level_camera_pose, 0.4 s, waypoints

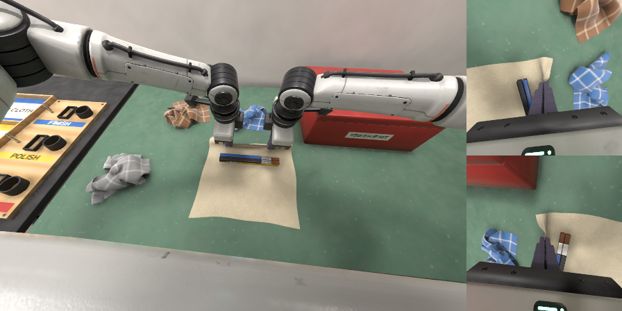R 129 429 350, 3 97 26, -11 26 -96, 2. L -14 432 366, 3 97 25, 11 -25 96, 2. Base. Head 6 54. Camera 1268, 0 81 58, 100 0 0
R532607338503597526489526404002 L496608341503597525511475596002 B500500500 E500500

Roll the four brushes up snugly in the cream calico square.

R532605333506588548489548413002 L496606337505588547511453587002
